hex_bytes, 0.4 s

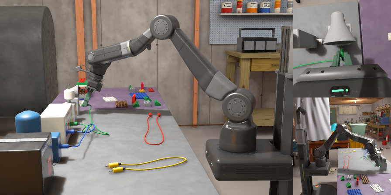R -293 375 1712, -37 93 -3, -7 0 100, 13. Base. Camera 1189, 0 20 98, 100 1 0

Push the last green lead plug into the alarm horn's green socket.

8A48098467F983D80AFFF800800800
